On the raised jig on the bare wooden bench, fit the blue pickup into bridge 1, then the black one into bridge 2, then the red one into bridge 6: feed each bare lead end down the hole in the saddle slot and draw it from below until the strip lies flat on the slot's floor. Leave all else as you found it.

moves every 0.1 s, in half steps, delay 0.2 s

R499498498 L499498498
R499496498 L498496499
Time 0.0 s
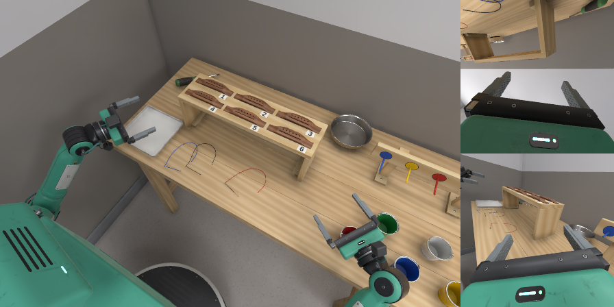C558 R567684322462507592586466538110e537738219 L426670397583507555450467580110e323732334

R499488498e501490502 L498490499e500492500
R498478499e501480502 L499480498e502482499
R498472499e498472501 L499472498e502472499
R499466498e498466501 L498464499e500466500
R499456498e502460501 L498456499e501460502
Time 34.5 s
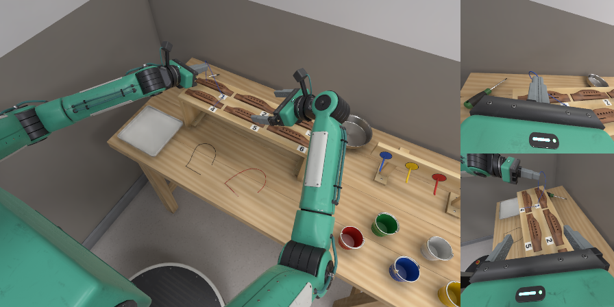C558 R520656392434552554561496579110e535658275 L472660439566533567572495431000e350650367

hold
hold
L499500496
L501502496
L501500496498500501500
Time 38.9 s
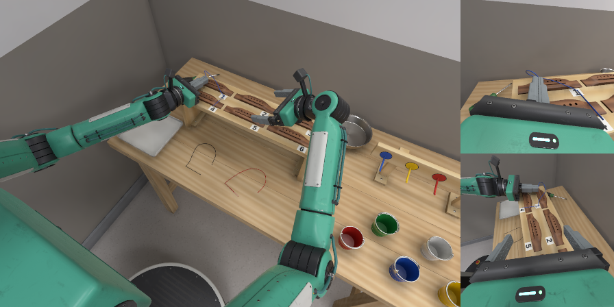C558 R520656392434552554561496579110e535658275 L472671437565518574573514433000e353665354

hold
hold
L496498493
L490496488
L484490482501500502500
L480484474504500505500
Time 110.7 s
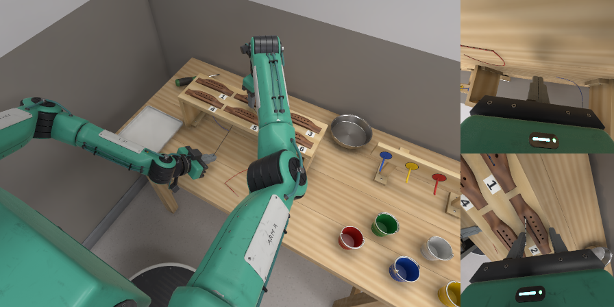C558 R516672411498599510573495568050e520626312 L478709378564556554435500576000e359647372

hold
hold
hold
hold
hold
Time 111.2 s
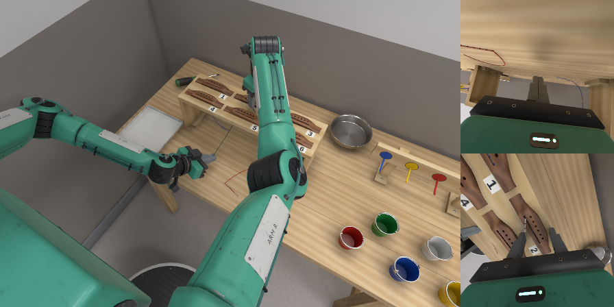C558 R516672411498599510573495568050e520626312 L478709378564556554435500576000e359647372

hold
hold
hold
hold
hold
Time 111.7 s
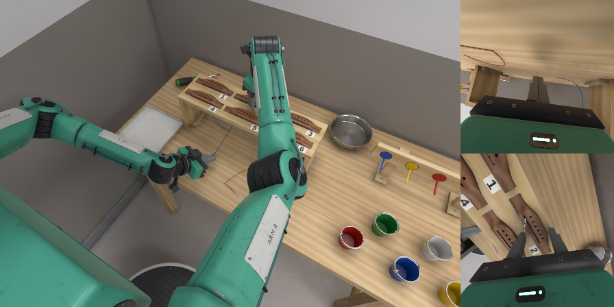C558 R516672411498599510573495568050e520626312 L478709378564556554435500576000e359647372

R504498499499496502500
R507498502497492503500
R507498504499492502500
R505498505500490500500
R504498507500480500500
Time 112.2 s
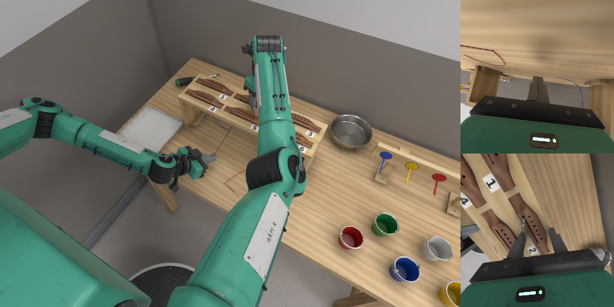C558 R517672412496600508571497570050e518623314 L478709378564556554435500576000e359647372

R500496508500470500500
R500498508502468499500
R497498505502470499500
R500498500500482500500
hold
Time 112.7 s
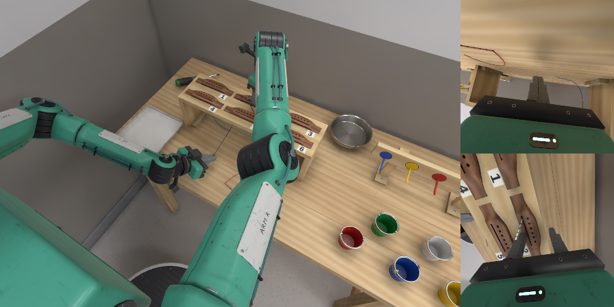C558 R518672415494600507553497585050e513617317 L478709378564556554435500576000e359647372

hold
hold
hold
R502498493
R504498491
hold
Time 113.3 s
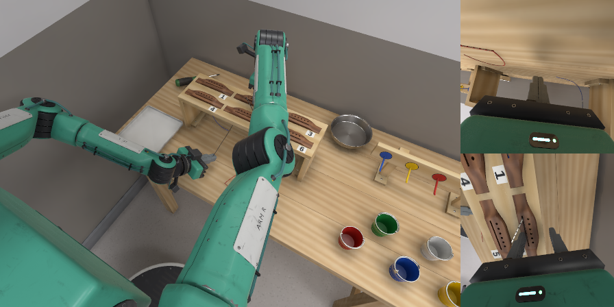C558 R518672415494600506548497588050e513616318 L478709378564556554435500576000e359647372

hold
hold
R498494494 L499500498
R496488493502502499500 L499500496
R488486493502512499500 L498500494
R477488492500522500500 L498500494
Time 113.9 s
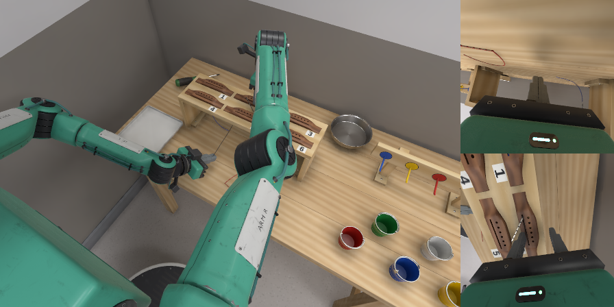C558 R518672415494600506548497587050e514618317 L478709378564556554435500576000e359647372

R469490492500526500500e498504501
R464496491500528500500
R473500493500524500500
R479500493500518500500
R490498495
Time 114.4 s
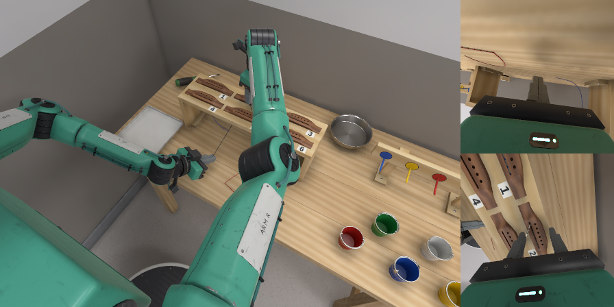C558 R511670414496600508566497575050e515622315 L478709378564556554435500576000e359648371

hold
hold
R501498496501500502500
hold
L501498498
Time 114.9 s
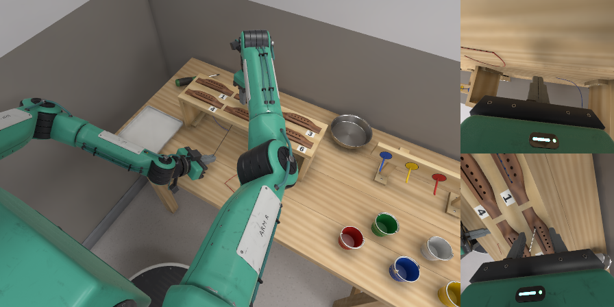C558 R509671414496600508570497571050e515622315 L478709378564556554435500576000e359648371

L503498497
hold
hold
hold
R499498498505500495500
R500500500509500489500
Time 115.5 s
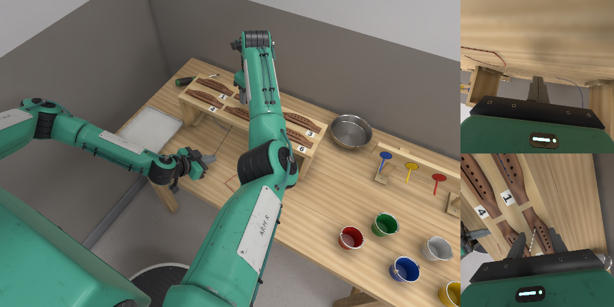C558 R509671414496600508570497571050e515622315 L478709378564556554435500576000e359648371

R499506498508500491500
R499510496507500494500
R507508494 L499498498
R516504489
R521500488
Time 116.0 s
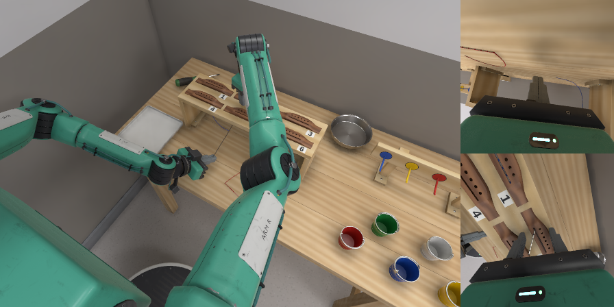C558 R509672414503599514570488570050e517627313 L478709378564556554435500576000e359648371

R521498486499500502500
R521494486495500505500
R520494488493500506500
R515496494495500505500
R509498495495500505500
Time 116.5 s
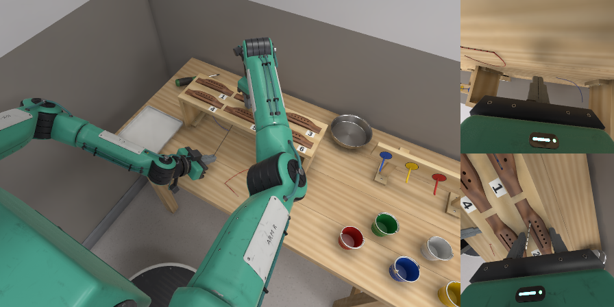C558 R515673411500599512570491571050e520626311 L478709378564556554435500576000e359648371

R505496496
hold
hold
hold
hold
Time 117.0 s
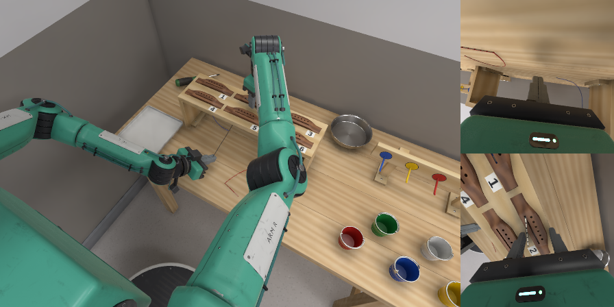C558 R516672411497600509570495571050e519625312 L478709378564556554435500576000e359648371

hold
R499498498
R500498500
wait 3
R503498497499500502500
R508498498
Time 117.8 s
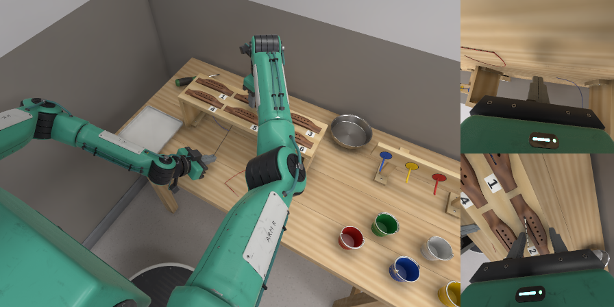C558 R516672412497600509570495571050e519624313 L478709378564556554435500576000e359648371

R506496500499496502500
R505498503498492501500
R504498507500480500500
R502496508502468499500
R500498506502468499500
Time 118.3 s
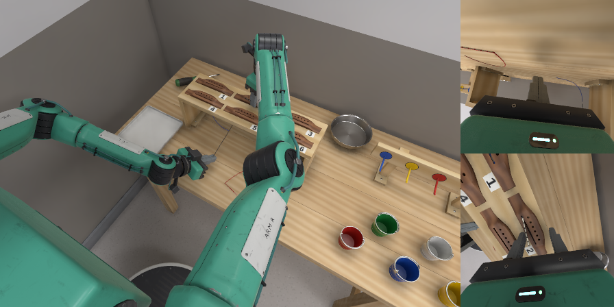C558 R518673413495600507567498574050e516620316 L478709378564556554435500576000e359648371

R499498504500474500500
R498496501500484500500
hold
hold
R502498493
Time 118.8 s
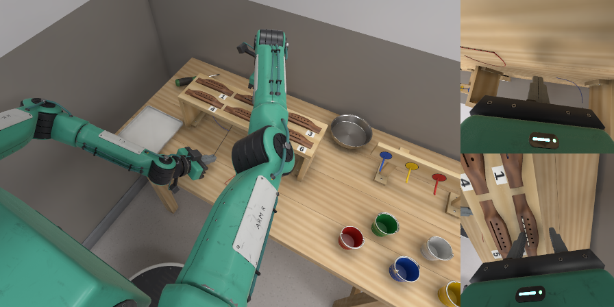C558 R518672416494600506548498588050e512615319 L478709378564556554435500576000e359648371

hold
hold
hold
R500498492
hold
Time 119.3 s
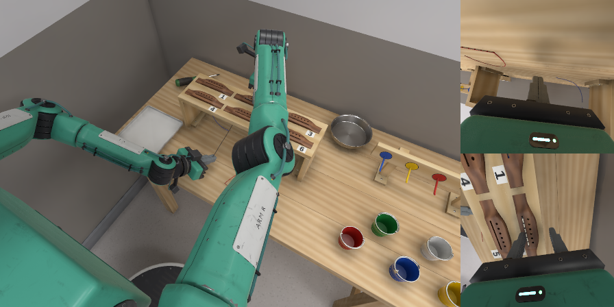C558 R518672415494600506548498588050e512615318 L478709378564556554435500576000e359648371

hold
hold
L499498496
R498496494 L498500494
R498494494 L495502491
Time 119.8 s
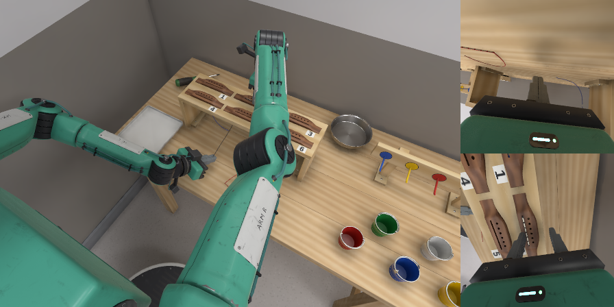C558 R518673415494600506548497588050e513616318 L478709378564556554435500576000e359648371

R500490492 L495502489
R498482486 L495502491
R497476482 L498502492
R496474480
R496474480
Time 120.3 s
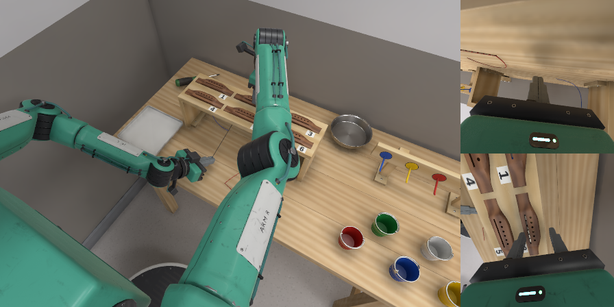C558 R517669414494600506548497588050e516618316 L477710376564555554435500576000e358648371

R495478483
R498486486
R500492492e504490501
hold
hold
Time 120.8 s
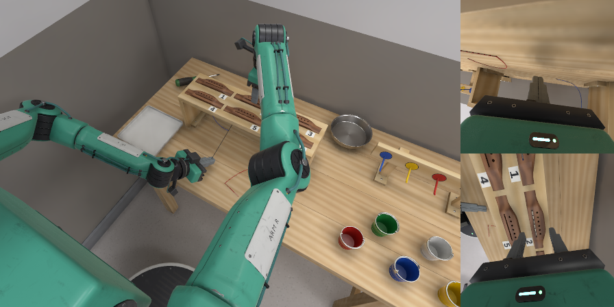C558 R517665410494600506548497588050e521620313 L477710376564556554435500576000e358649371

hold
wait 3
R499498498
hold
hold
hold
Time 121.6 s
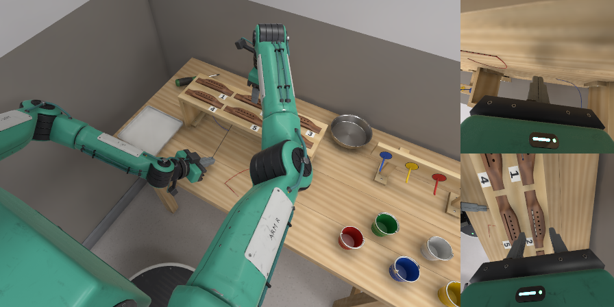C558 R517665411494600506548498588050e521620314 L477710376564556554435500576000e358649371

L499498498500500500522
hold
hold
hold
hold
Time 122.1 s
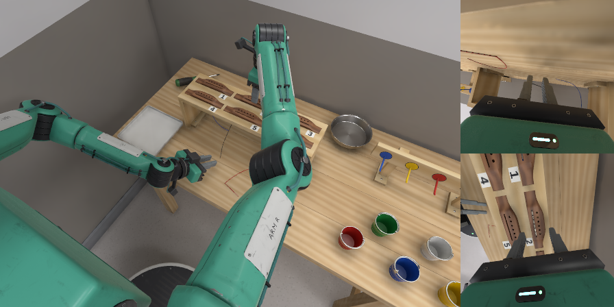C558 R517665411494600506548497588050e521620314 L477710376564556554435500576022e358648371

hold
hold
hold
hold
Le512486511
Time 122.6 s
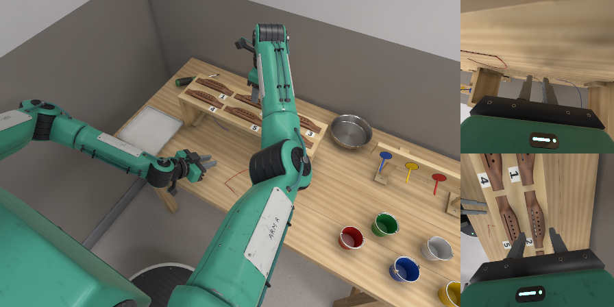C558 R517665411494600506548497588050e521620314 L477710376564556554435500576022e358648371

L501498496e527464530
Le539446541
Le545440541
L500500500499500502500e548438538
L499500498e554438535
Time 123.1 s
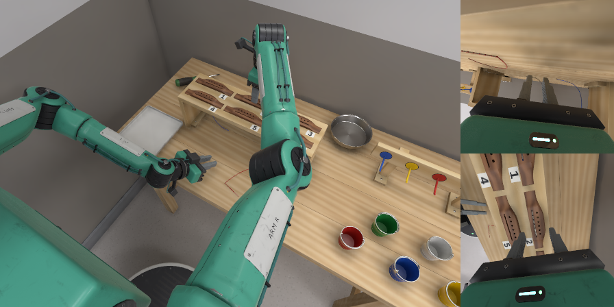C558 R517665411494600506548497588050e521620314 L477710376564555554436500576022e366638378

Le558438529
Le563440524
L499498498e566436521
Le571436515
L499500498e575438508
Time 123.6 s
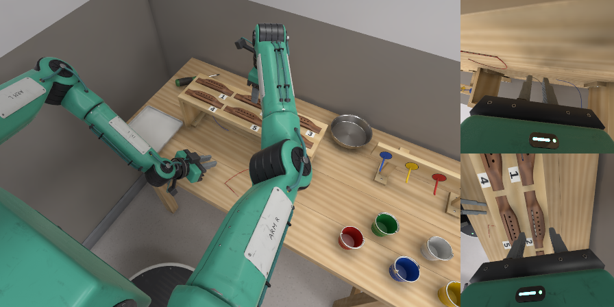C558 R517665411494600506548497588050e521620314 L477710376564556553436501577022e381621385

L499500498e570444503
Le544466500
L499498498
hold
hold
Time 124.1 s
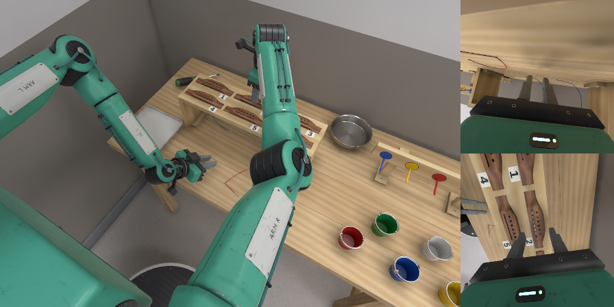C558 R517665411494600506548497588050e521620314 L477710376564556553436501577022e395610386

hold
R505496488503502503540 L503498495495494497500e483520499
R514496475504502505540 L509496493488486493500e466538497
R525494457507504509540 L516492491478474488500e452558493
R536492444512506511528 L523490487470464482500e450574485
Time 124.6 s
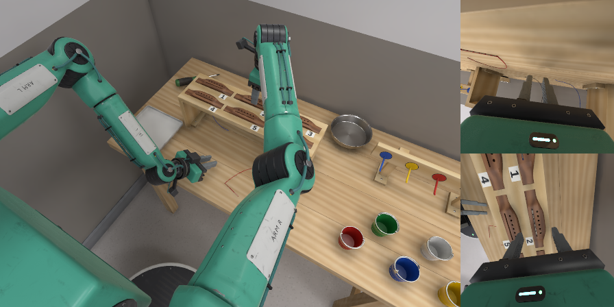C558 R518665409492599508549497587082e524622311 L478710376562557554432506573022e391614386

R546492429513506515500 L527490484460452478500e472568481
R552488419514508519500 L531488483455446473500
R555488416516508518500 L534488482454442471500
R555490416516508518500 L534490480454440471500
R556488418516510518500 L534490480457440473500
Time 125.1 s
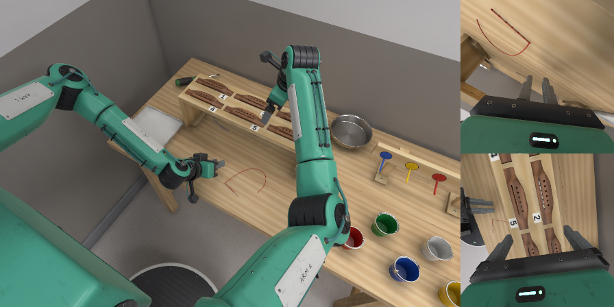C558 R530663389480595522555493583110e543638288 L485708372550566556413543526022e385631381

R556488418516510518500 L532488482459438472500e525544472
R553488416516508520500 L532488481461436472500e529542469
R553488416516508518500 L530490481463436473500e529546465
R556488418516508518500 L530492481465436473500e531546462
R554488418514508519500 L530494481466434474500
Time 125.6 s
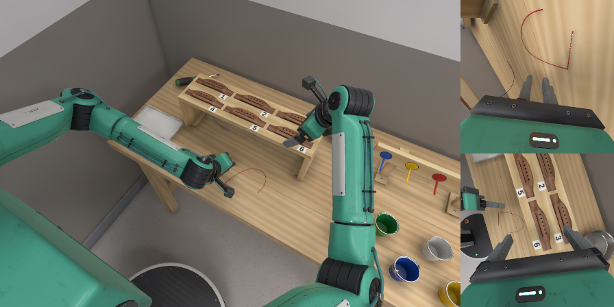C558 R546660366466586539564490576110e554649259 L495705367535577553435561455022e391644372

R554486420514508519500 L532496481468432474500
R552486421516508518500 L532502481470432473500
R544488429515508515500 L531504483472432475500
R535490442512506513500 L530506481473430477500
R526492459507504510500 L530508481473428477500e545530446
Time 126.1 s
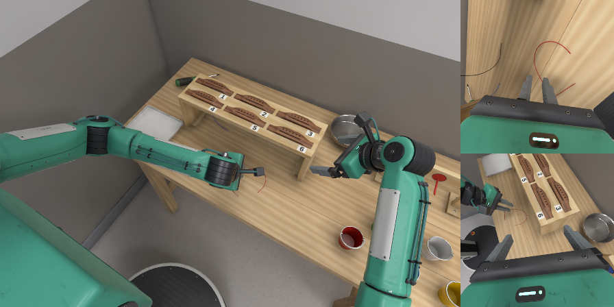C558 R561657344457572554571491570110e557654233 L504706361522586546495548413022e401657359

R516494475504502505500 L530508481474428476500e547524447
R505496490 L531506483477426477500
R499498496 L530506481477424479500
R496498499500500500500 L529506479478426481500e551506452
Re504496499 L529506479481428483500e549498459
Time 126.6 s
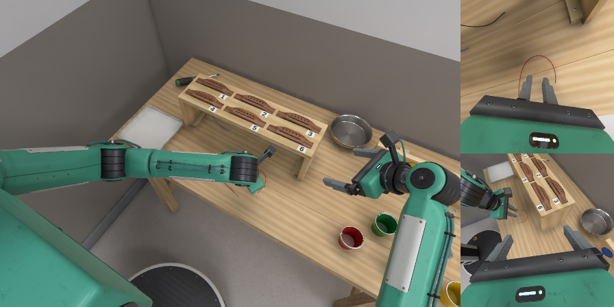C558 R565656338454568557573492568110e556654227 L513709356512593536564521426022e414665342

L528504482483434484500e544498458
L523504485485444485500
R498498499 L516502489489460491500
L509500493494476493500
L503498497497488497500
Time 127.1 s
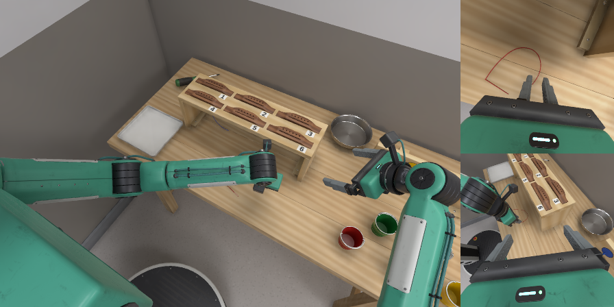C558 R565656338454568557573492568110e557653226 L520711351506596526596502472022e424665332

L498498499
hold
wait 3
R496498499
R494498502 L496496501
hold
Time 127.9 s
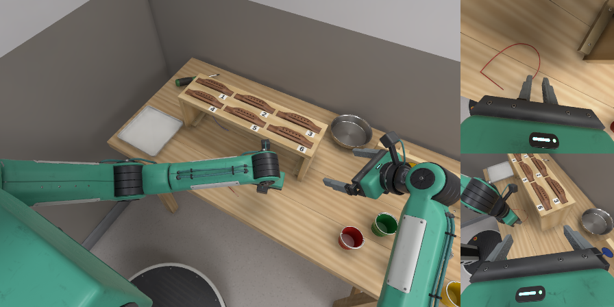C558 R565656338454568557573492568110e557653226 L521711351506597525597500477022e425665331

L496498499
hold
hold
L499502504496500499493
L501506510492500500500
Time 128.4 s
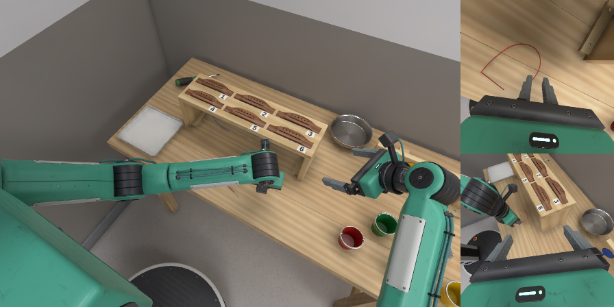C558 R565656338454568557573492568110e557653226 L521711351506597525597500477022e425665331

L502512516485500504500
L504518522479498506500
L505522524476498505500
L505522524478500504500
L502518514484500502500
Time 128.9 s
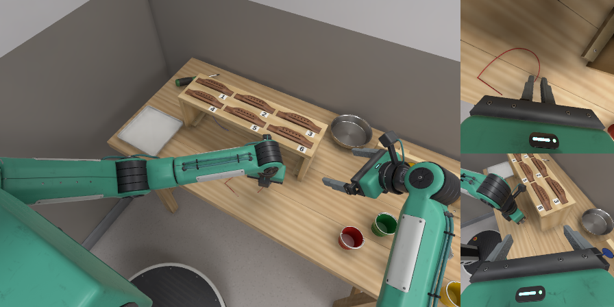C558 R565656338454568557573492568110e557653226 L522715356502600509598500478015e430660332

L500512508490500501500
L497508503
L498502501
hold
hold
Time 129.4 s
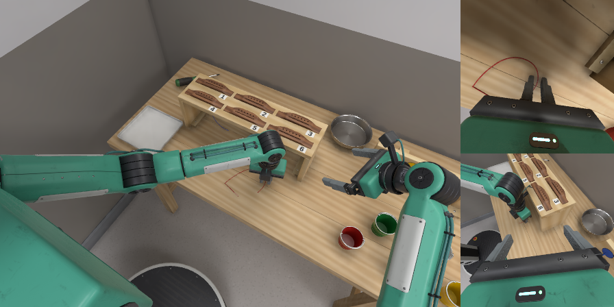C558 R565656338454568557573492568110e557653226 L523719358500600500597500478015e433657333

L498502501500500500497
hold
hold
L498502499501500498497
hold
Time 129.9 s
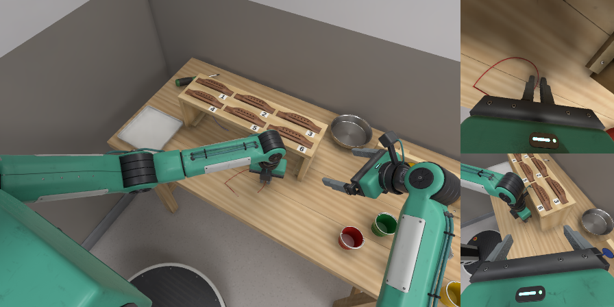C558 R565656338454568557573492568110e557653226 L523719359499600500597500478013e434656333

L498502499499500498497
hold
L499502498500500500497
R498498499
hold
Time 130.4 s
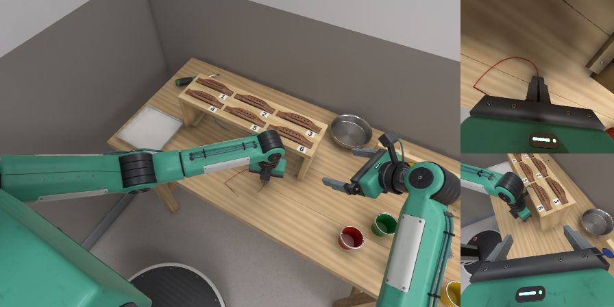C558 R565656338454568557573492568110e557653226 L523719359500600500597500478000e433657333

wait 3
L501500498
L501498498
L498494494501500498500
L493488491
L490472488506504492500
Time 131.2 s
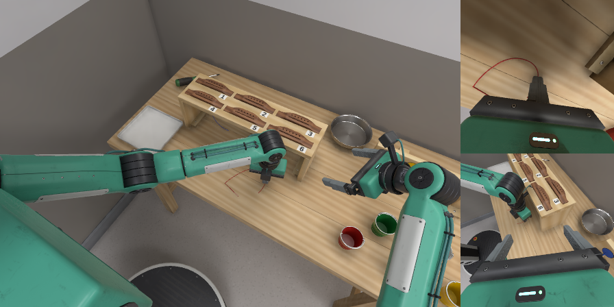C558 R565656338454568557573492568110e557654226 L523718358500600500597500478000e433657333

L490454486511510487500
L489440482519516478500
L491426482525522472500e438534516
L493426481525524470500e441526519
L494434485523522473500
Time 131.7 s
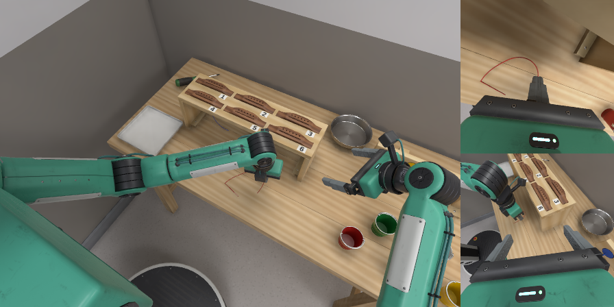C558 R565656338454568557573492568110e557654226 L521705354517598513593488465000e420666335

L497452490517516481500
L498470492511510488500
L497484497
L498494499501500498500
hold
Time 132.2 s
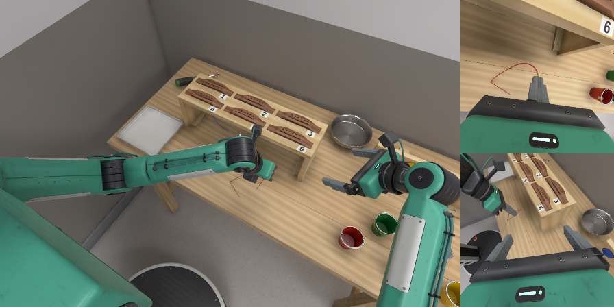C558 R565656338454568557573492568110e557653226 L521694352535591523585480451000e412669337

hold
hold
hold
hold
hold
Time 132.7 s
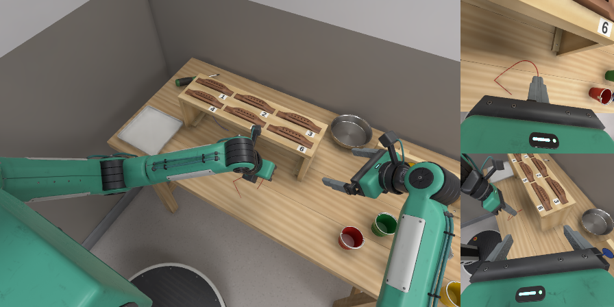C558 R565656338454568557573492568110e557653226 L521694352535591523585479452000e412669337

hold
hold
hold
hold
L498484499502502499500
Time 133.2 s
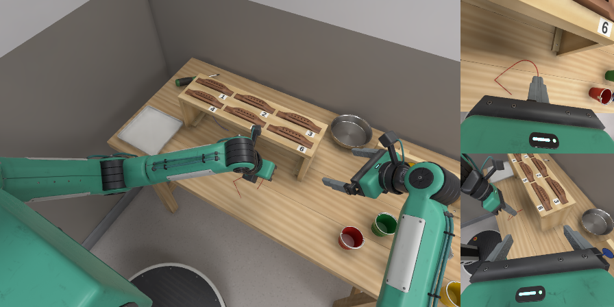C558 R565656338454568557573492568110e557653226 L521694352535591523585479452000e412669337

L501466498503504497500
L505442496507506496500
L507418494511508495500
L510394493513510494500e527468528
L512378492515512494500e533458534
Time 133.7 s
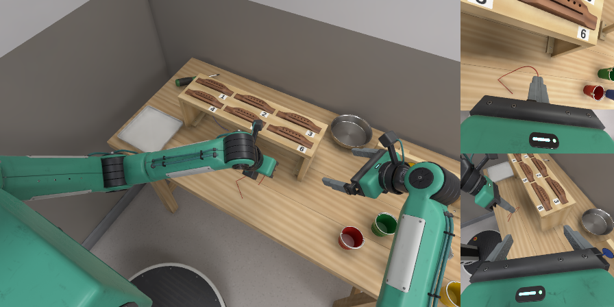C558 R565656338454568557573492568110e557653226 L522682351539588526582480447000e414666339

L512374492514514492500
L512370492516514491500
L514370490517512493500
L514372490515512494500
L515378494514512492500e539438526
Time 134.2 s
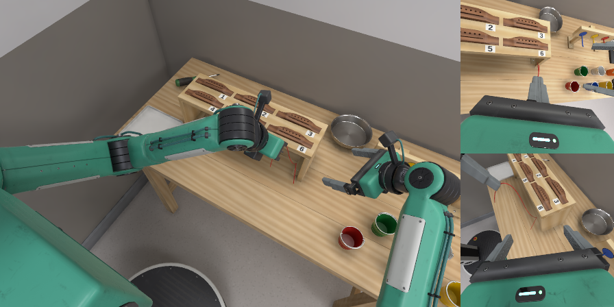C558 R565656338454568557573492568110e557654226 L527647349549581533573483434000e424654347

L515390500514512492500
L517412510513512496500
L520436519512510499500
L523462531510508499500
L527480538508508500500
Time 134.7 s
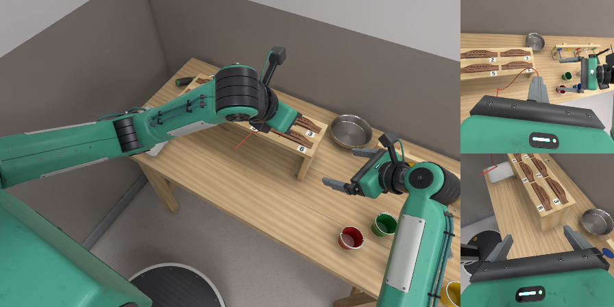C558 R565656338454568557573492568110e557653226 L532620350556574537565489425000e433638353

L529488542508508500500
L527492544506508500500
L527494544507508502500
L527496542509508502500
L524500539510506497500
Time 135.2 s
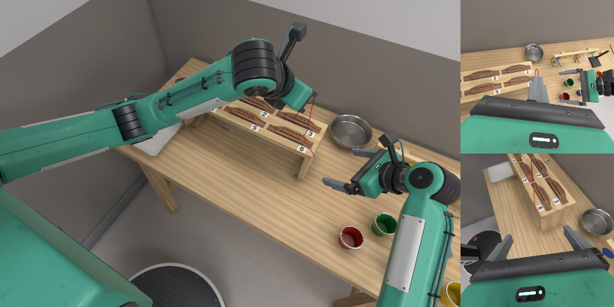C558 R565656338454568557573492568110e557653226 L541617362558572538559495419000e435631356

L521512536509504495500
L514530527510504491500
L507548519513504486500e470538504
L501562512513502482500e459552501
L496570509514500477500
